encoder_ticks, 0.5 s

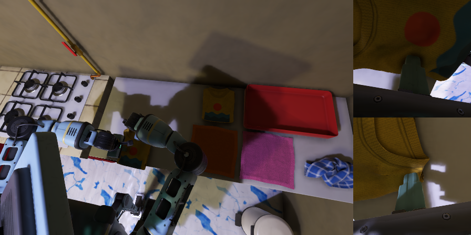R joints 120 25 -107 95 90 -74 -20, 509 -97 40, 0 0 -100, 100 0 0, 0. L joints 118 15 -105 108 85 -76 3, 409 14 41, 0 0 -100, -100 0 0, 0. Torso joints 385. Base. Camera 323 -386 898, 33 16 -93, 16 -98 -11
3412,2330,834,3133,3069,1208,1825,0,3395,2223,855,3277,3018,1183,2085,0,385,0,0,2048

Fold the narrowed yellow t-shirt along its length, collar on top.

3402,2327,831,3128,3059,1216,1826,0,3385,2221,848,3272,3005,1190,2085,0,385,0,0,2048
